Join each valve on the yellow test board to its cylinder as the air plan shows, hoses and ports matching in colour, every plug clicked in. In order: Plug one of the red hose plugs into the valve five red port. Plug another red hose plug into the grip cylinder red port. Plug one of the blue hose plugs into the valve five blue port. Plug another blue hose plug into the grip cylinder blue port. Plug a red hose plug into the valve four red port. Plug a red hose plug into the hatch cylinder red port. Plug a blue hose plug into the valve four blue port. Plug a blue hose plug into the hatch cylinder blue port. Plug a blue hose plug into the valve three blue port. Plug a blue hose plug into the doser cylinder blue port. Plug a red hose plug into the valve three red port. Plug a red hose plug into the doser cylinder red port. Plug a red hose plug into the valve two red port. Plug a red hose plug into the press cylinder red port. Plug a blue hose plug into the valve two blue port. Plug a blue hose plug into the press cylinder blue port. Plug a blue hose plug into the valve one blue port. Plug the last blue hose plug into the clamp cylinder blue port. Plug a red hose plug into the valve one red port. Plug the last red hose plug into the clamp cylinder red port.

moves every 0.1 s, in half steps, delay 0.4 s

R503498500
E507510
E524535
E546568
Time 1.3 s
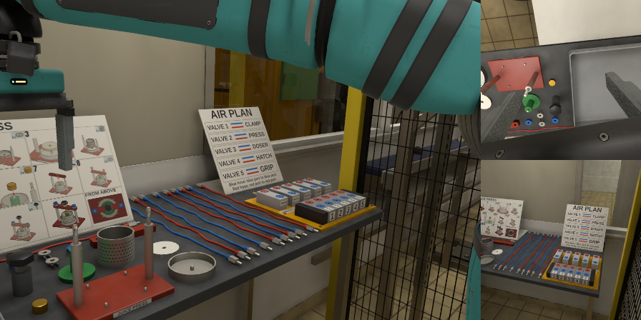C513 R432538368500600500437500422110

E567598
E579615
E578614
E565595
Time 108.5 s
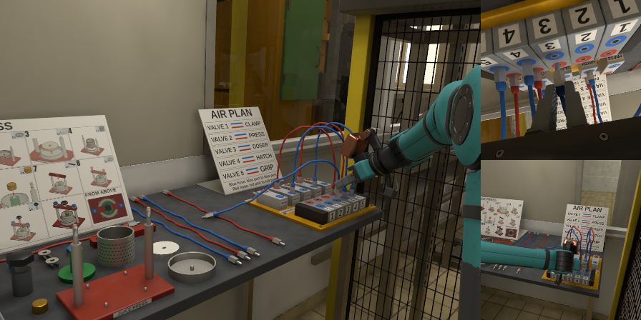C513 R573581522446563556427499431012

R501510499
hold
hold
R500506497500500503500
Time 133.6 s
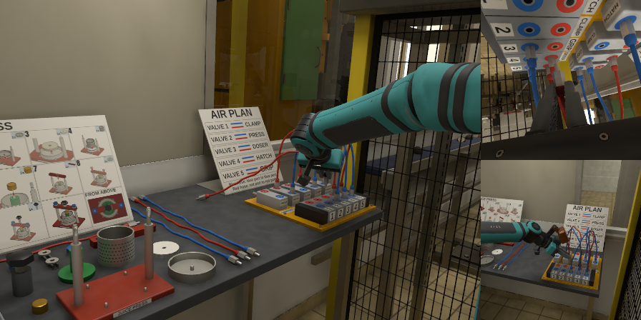C513 R565577526535559572410500544011

hold
R499498498498500501500
R499504498489500505500
R499510498479500508500
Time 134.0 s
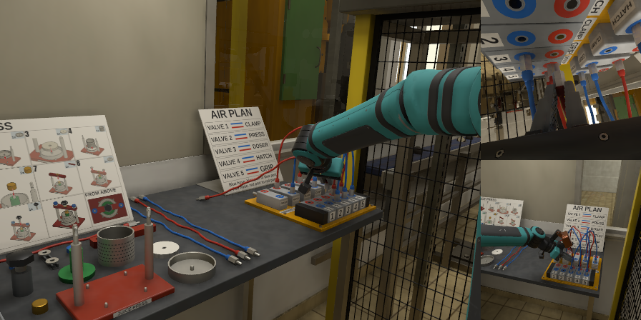C513 R567580529536559573410500545011

R499510498
R499506498491500504500
R501508497
R501512497
R501512497
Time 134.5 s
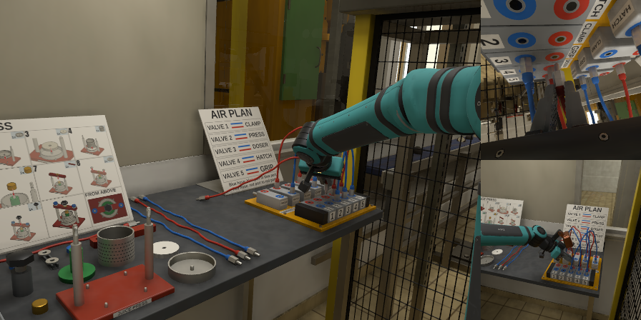C513 R567581529534565568411500545011

hold
hold
hold
R501506497502500499500
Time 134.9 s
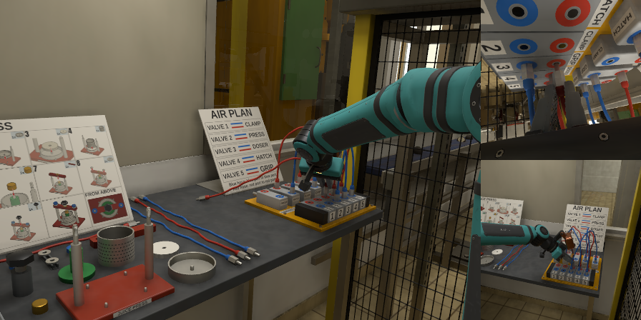C513 R566584529533567566411500545012

R501512497504500498500
R501518497
R499520498
R499524498
R500526500
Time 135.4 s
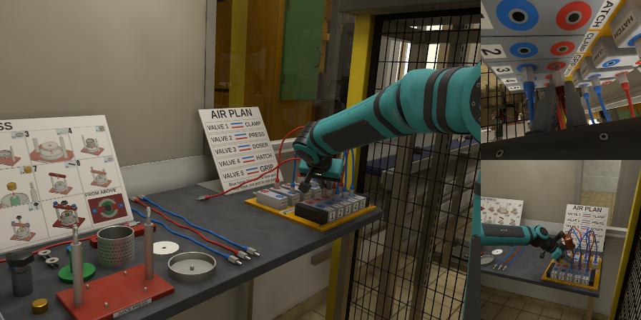C513 R566584529533566567410500545011

hold
hold
R502506499
R502496499
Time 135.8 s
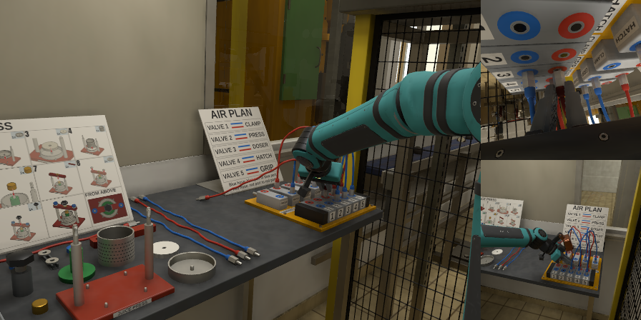C513 R566586528534564568411500545012

R502494499
hold
hold
R502494499503500501510
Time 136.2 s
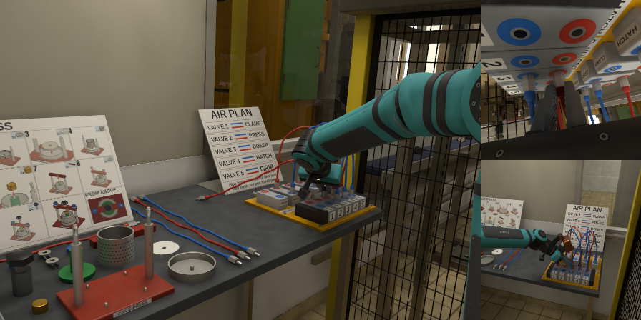C513 R566586528534565568411500545012

R502494499502500499507
hold
hold
R497494495
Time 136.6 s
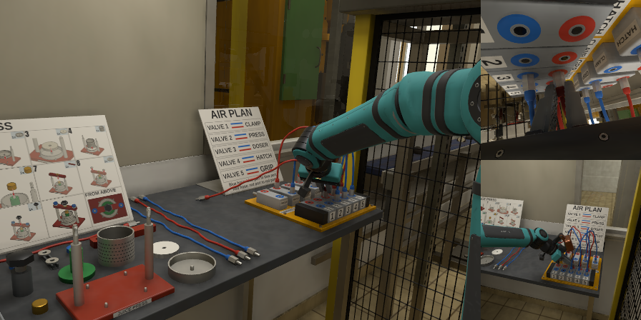C513 R566586529534566567411500545012

R490480480
R483464462500498500500
R473452437500490500500
R466450423497482499500
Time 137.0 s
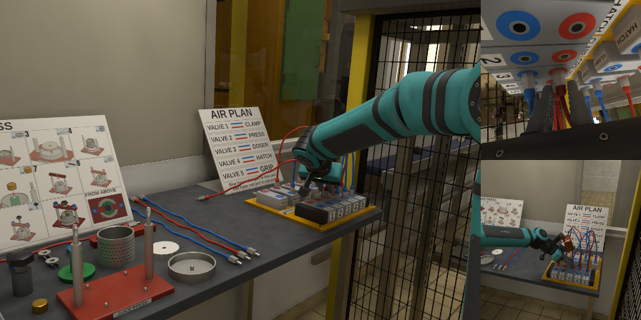C513 R567586529534566567411500545019

R462456410495472498500
R460464406492464497500
R460470404492460497500
R458472404493458498500
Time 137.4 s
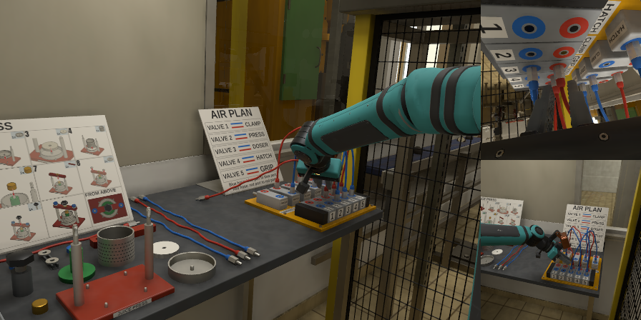C513 R563580521532566569409501541019

R459472405493458497500
R459474412491458497507
R453476432492458497500
R445482460492458498500
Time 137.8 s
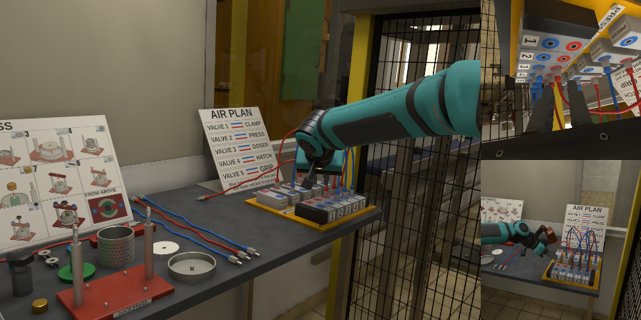C513 R555574504518568571402504520019

R436490500490458498500
R428496533490458497500
R421500555490458496500
R421502563492458498500
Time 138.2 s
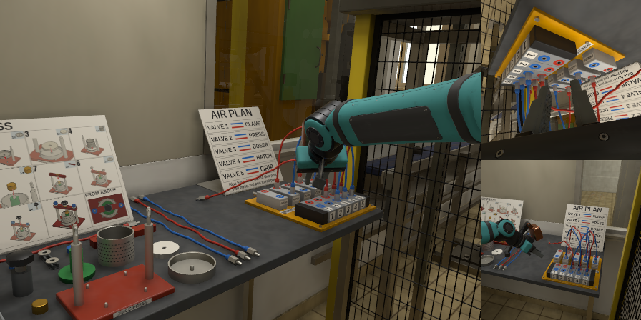C513 R547569489500571570400507493026

R421500565492458498500
R420500565494458500500
R418500565494458499500
R419500567492458498500
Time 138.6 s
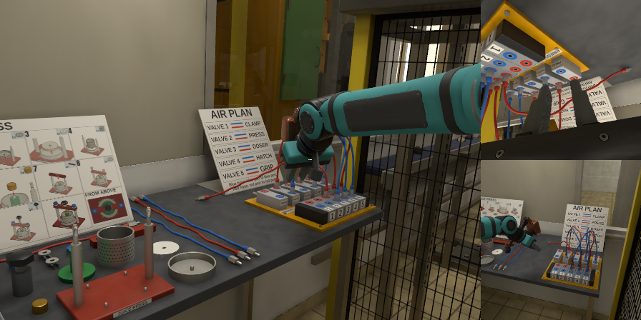C513 R533568495484575564406509467026

R418500566492458497500
R418502566492458497500
R419510565494458498500
R422518564493458499500
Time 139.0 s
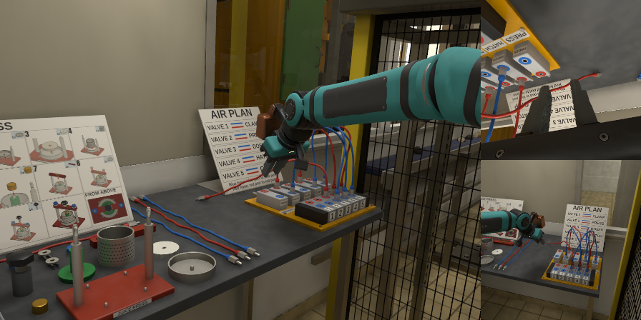C513 R518569507470579554418508443026

R423530561493458498500
R426538558492458499500
R427546557493460497500
R430548555492460498500
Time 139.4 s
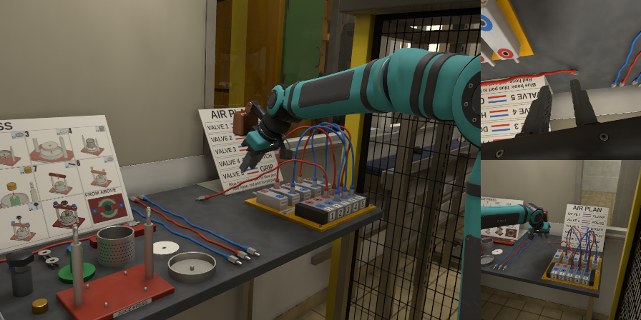C513 R503570520459582540437507423026

R435546549495464498500
R445544541495470498500
R463542527497480499500
R477538515498488501500
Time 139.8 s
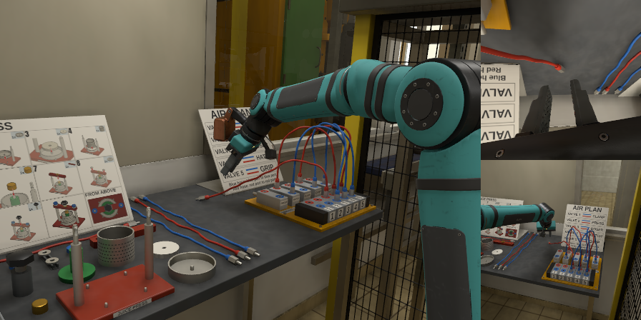C513 R489578531452585524460503409026

R491524504498494500500
hold
hold
hold
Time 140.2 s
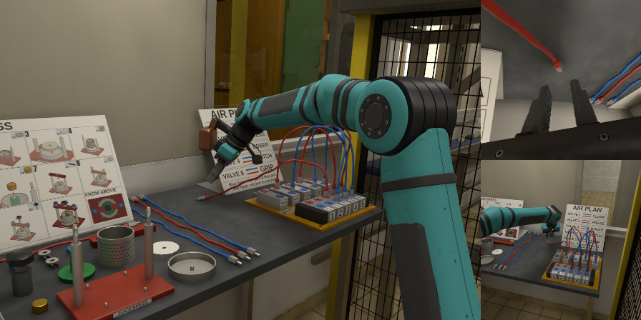C513 R480587539450586513477501403026

R500514498500508502500
R498530498501516504500
R496540499503520505500
R496538499503520505500
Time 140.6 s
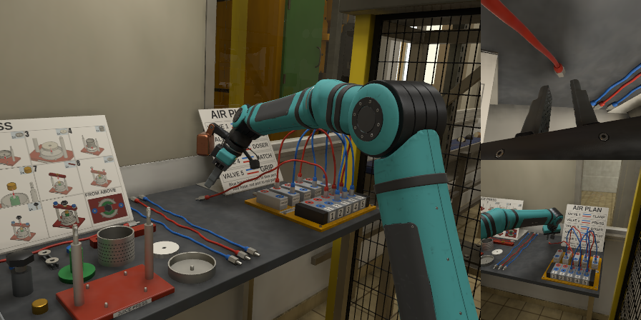C513 R479589539450586511478500402026

R498532499501518504500
R497524499501514502500
R499512498
hold
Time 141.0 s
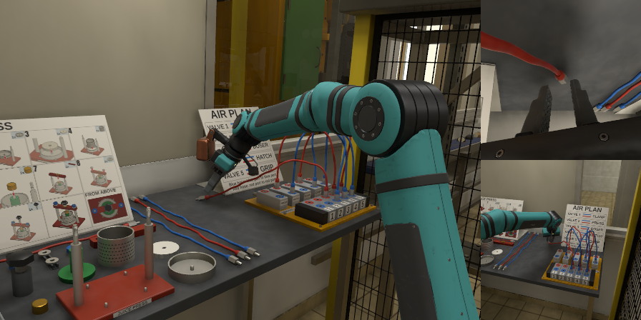C513 R478595539449585516469500405026

hold
hold
R501496497500500500475
hold
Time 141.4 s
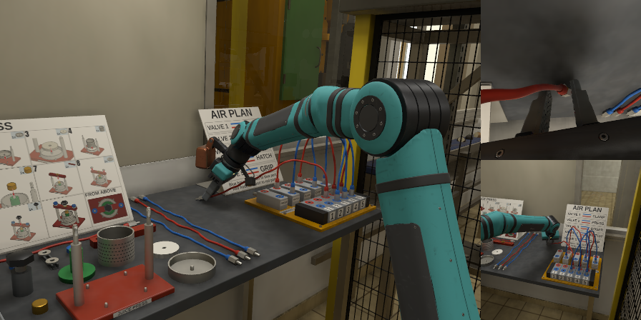C513 R478600540450584521462500407026

hold
hold
hold
hold
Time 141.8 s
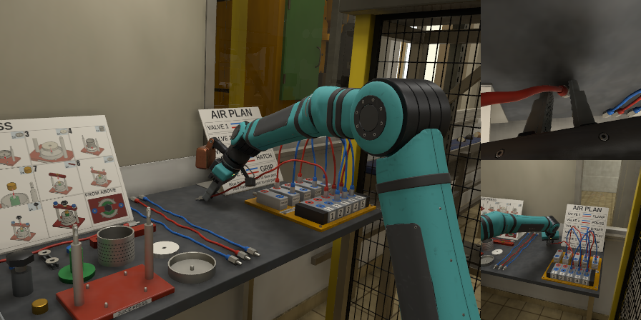C513 R478600539450584521462500407012

R501472497500500496500
R507446497499500492500
R520418496496498484500
R537406496494496479500
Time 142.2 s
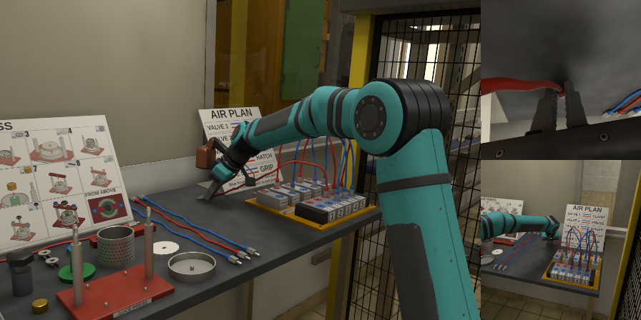C513 R478600539450584521462500407012

R552398496494496474500
R561394497493496472500
R565392496493496471500
R567392496492496469500
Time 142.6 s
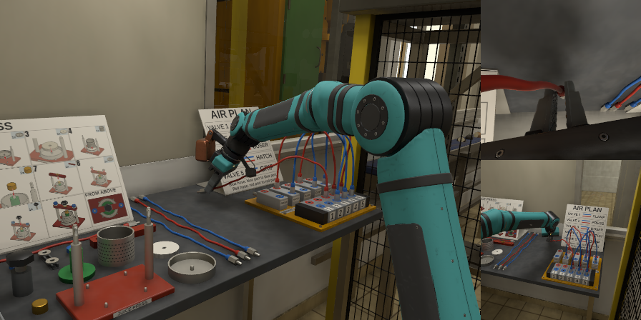C513 R480590539455587519463501407012

R566392495492496467500
R569392497492496467500
R575400508492496465500
R582412525490496465500
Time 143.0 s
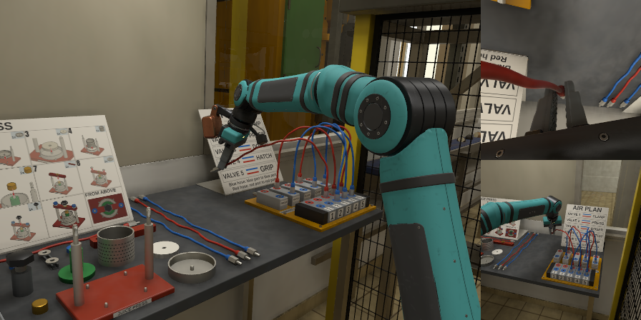C513 R491571539471595514466503406012

R590440548491494465500
R593468569491494465500
R593486580491496465500
R595494585492496465500
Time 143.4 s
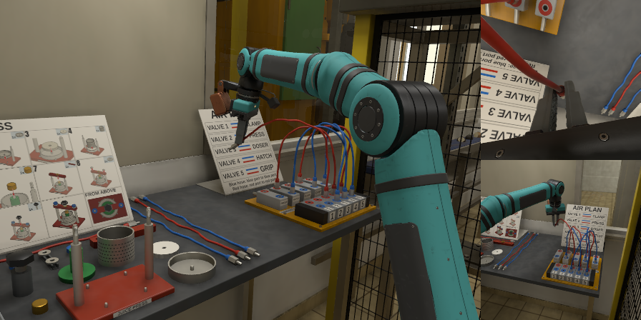C513 R505551540491599509469506405012

R594496586495494466500
R593502585499492465500
R586522579499492465500
R574548571497492462500
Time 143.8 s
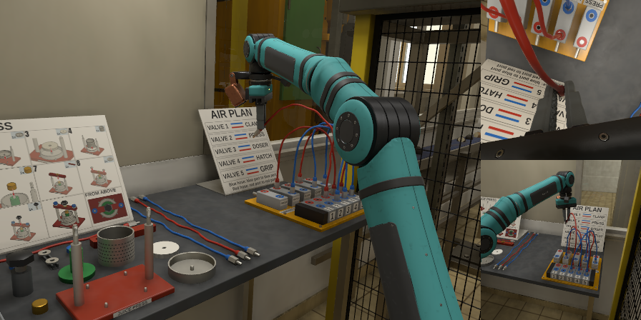C513 R522545553512599503473506404012

R557578553489496461500
R544596534484498462500
R550600515485500464500
R566592504487498466500
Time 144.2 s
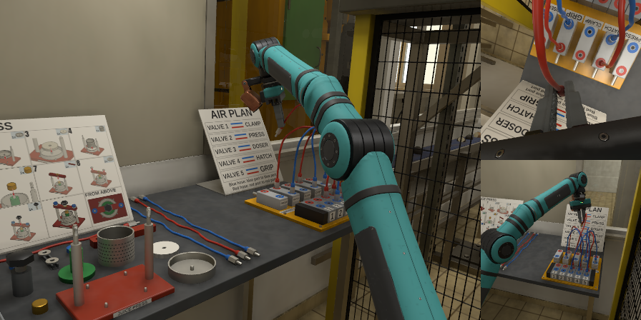C513 R538548568532595502479509403012

R576572494492496469500
R574556493494496477500
R559546492495496485500
R541538493
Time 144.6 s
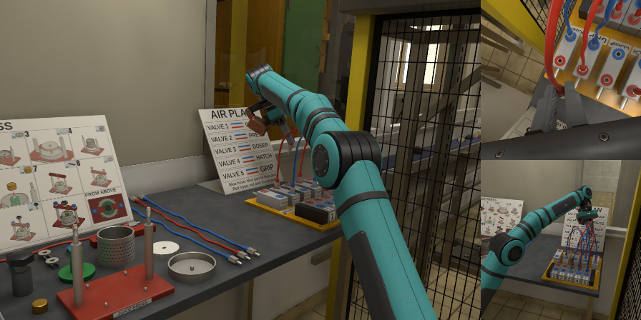C513 R548565575554584495482505402012

R521522495499498496500
hold
R502500498
hold
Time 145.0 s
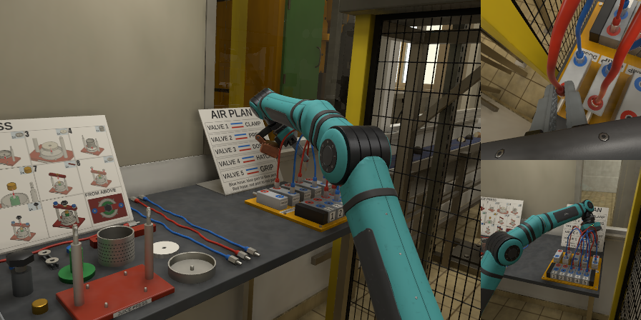C513 R561576574565575493485503401012

hold
R500504498502500502500
R500510498503500504500
R500510498
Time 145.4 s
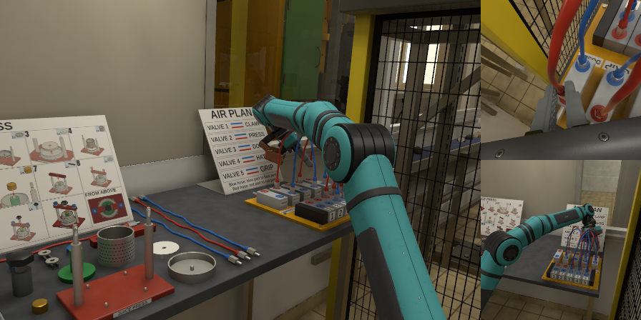C513 R563579574566575493486503401012

R502506498
R502508498
R502512498
R500510498
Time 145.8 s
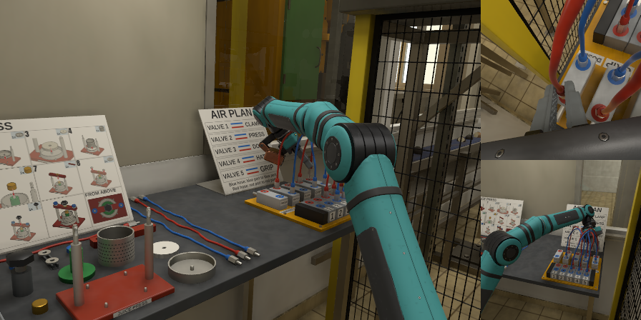C513 R563580574565576494485504401012

hold
hold
hold
R500506498500500500500
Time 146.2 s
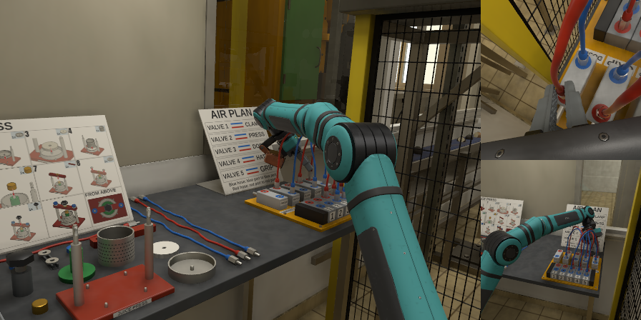C513 R563582574565576494485504401012

R498512498502500498500
R498516498
R500518498
R502522498
R502526498
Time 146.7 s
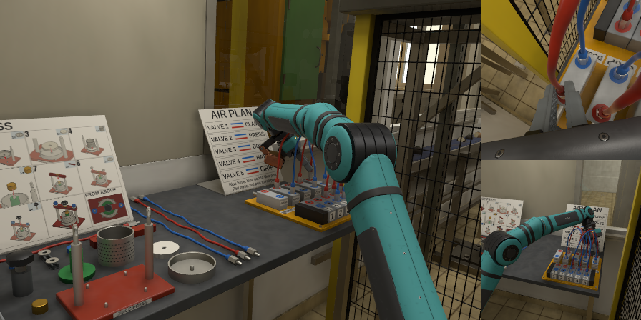C513 R563583574566575494485504401012

hold
R502514500
R502500500
R502490500
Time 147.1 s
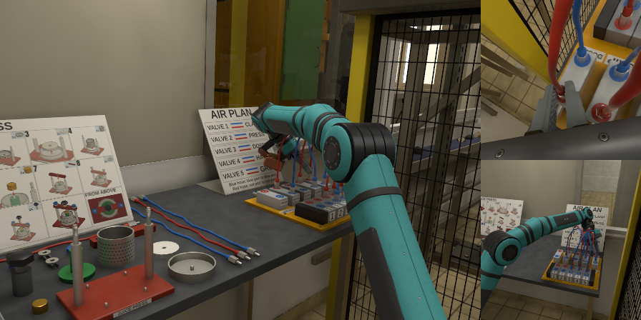C513 R562585574567574494485505401012

R502488498
R502488498
hold
hold
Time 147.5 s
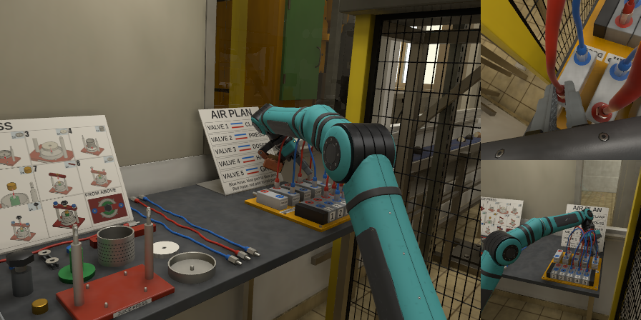C513 R562585574566575493485504401012

R501496496500500500500
hold
hold
hold
R500496498500500500500
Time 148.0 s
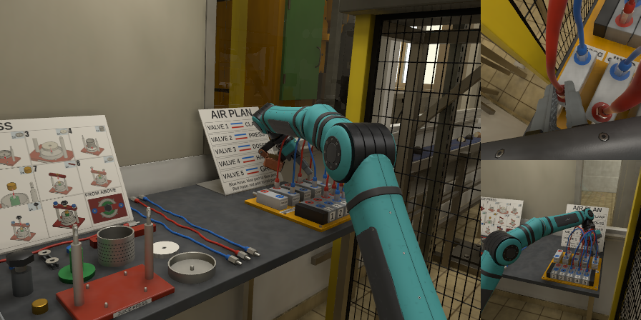C513 R562585574565575493485504401012

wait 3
R502496498502500500510
R502496498502500500507
hold
hold
R495492497
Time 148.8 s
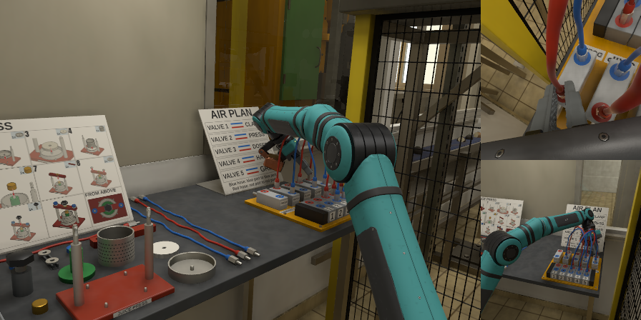C513 R562585574565575493485504401012

R478472499502500498500
R458450502
R436430506500504500500
R424422505502506502500
R413420497509504505500
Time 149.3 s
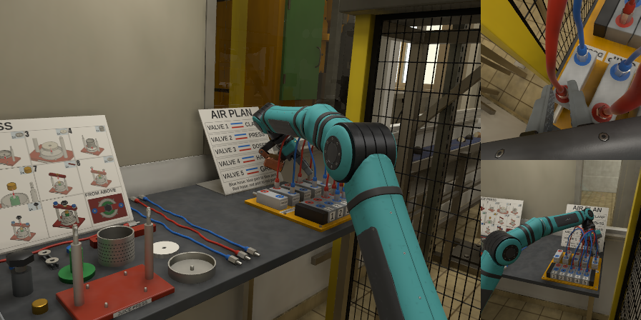C513 R562585574565575494485505401019

R408426483515502506500
R405442456517502507500
R405464434516506507500
R405482416512508510500
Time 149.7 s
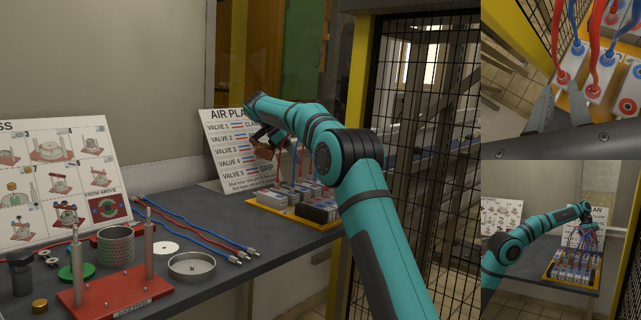C513 R550573575565576493483506402019

R407490410508510511500
R409494407507512513500
R408494406507514513500
R408494406505514513500
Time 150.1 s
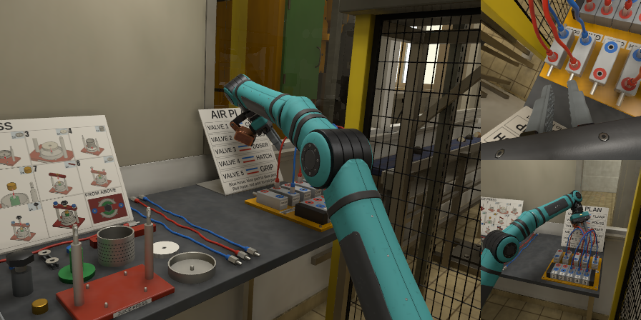C513 R532564567562579499480515403019

R410494405506514513500
R416498401502516514500
R429504391499520515500
R453512381493524511500
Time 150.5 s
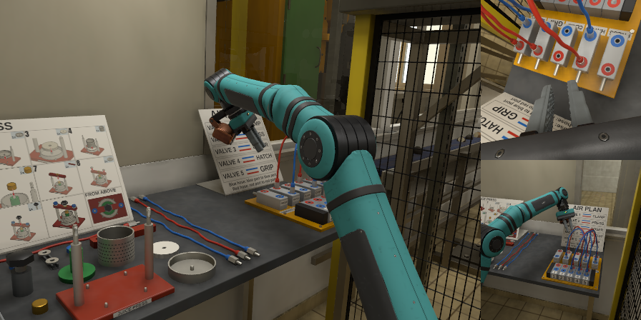C513 R515563550556583499472518406019

R475520374490526508500
R495526370489524505500
R503530370488524504500
R507532370488524502500
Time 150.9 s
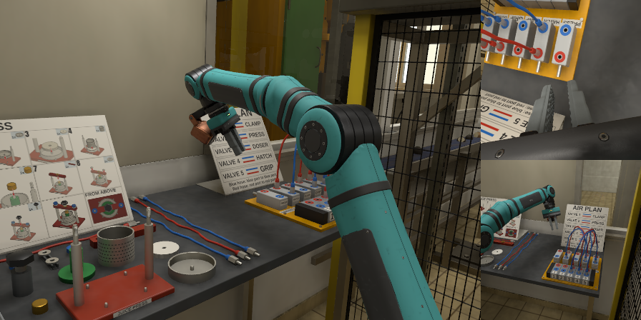C513 R500563532549587495460517410019

R507532369487524501500
R509532369487522499500
R510530370487522499500
R510532371489520499500
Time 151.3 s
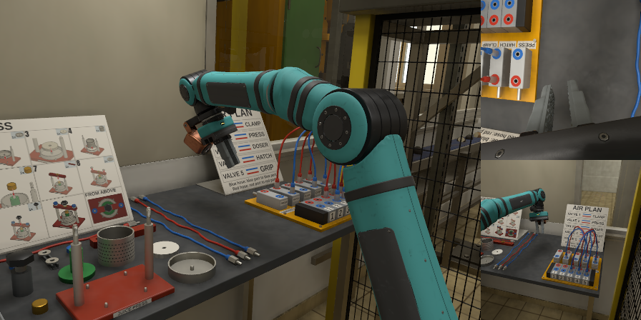C513 R498569508545588482446510416019

R508532371487520497500
R508536373488520495500
R507540379487518495500
R506544393492516497500
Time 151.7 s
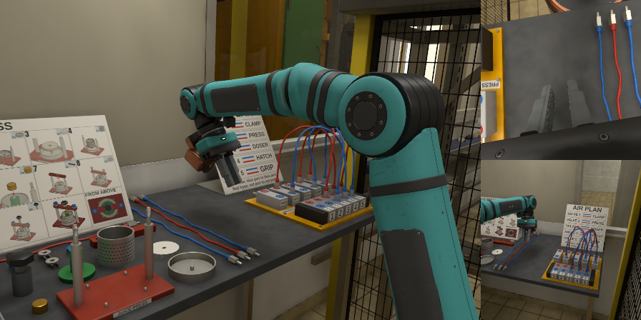C513 R500575484542585469435504424019

R507546412494514500500
R506546440
R503542466499506502500
R502526486
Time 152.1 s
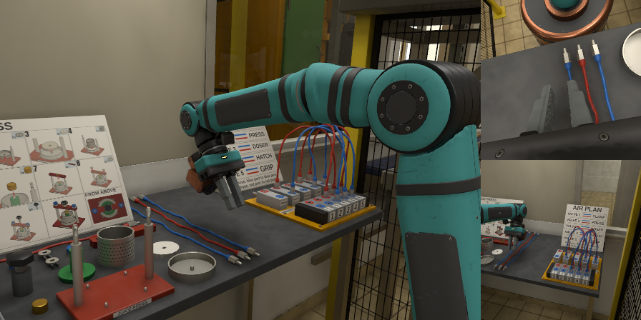C513 R501583461540581459427501432019

hold
hold
hold
hold
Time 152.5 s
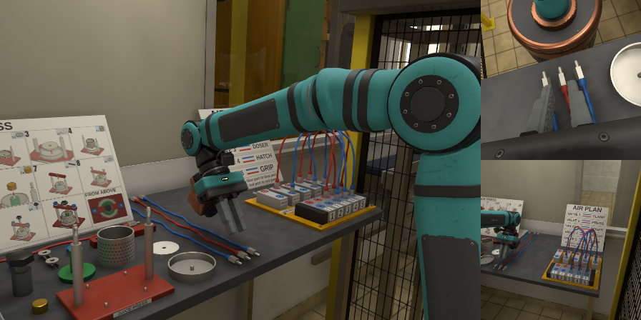C513 R502591451538581455423500436019

R503520497500494500500
R504542495502490501500
R505550494502488501500
R505540494501490501500
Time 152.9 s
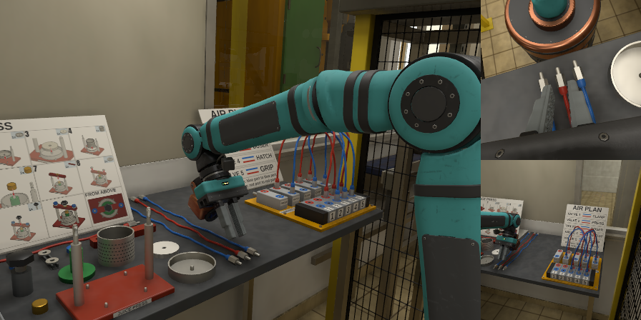C513 R502592451538581455423500436019

R504522496
R503508497500496500500
hold
hold
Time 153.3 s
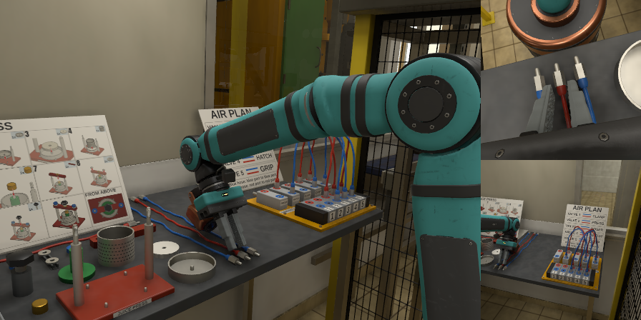C513 R503600450540581458427500431019

hold
R501498499500500500481
hold
hold
hold
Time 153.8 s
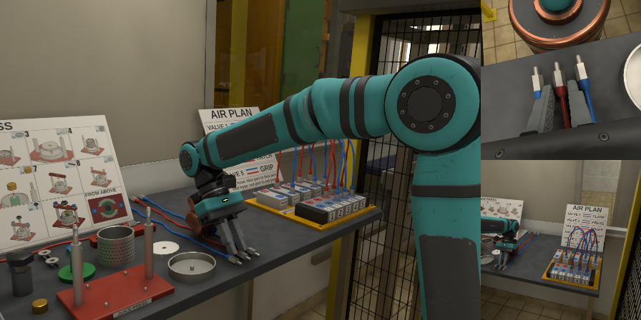C513 R503601450541581458429500430019

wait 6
R504476501504500504500
R509452506509500508500
R524434515517500517500
R538432526523500522500
R551434539527500527500
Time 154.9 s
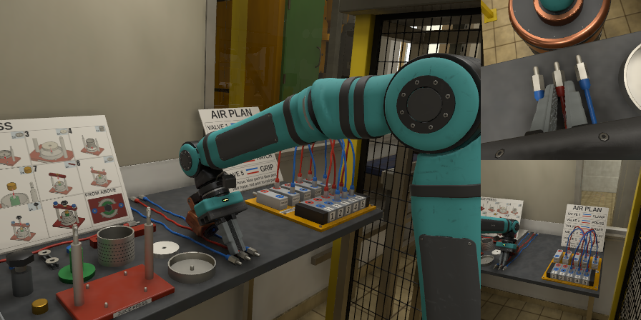C513 R503601450541581458429500430012

R559438546530500527500
R561442549530500526500
R564442549531500528500
R564442549532500528500
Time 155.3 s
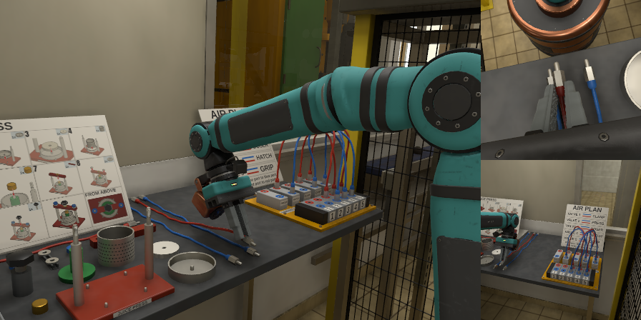C513 R508590454531589467428500430012

R566440547532500528500
R564442546532500528500
R563442547532500528500
R564446548532500528500
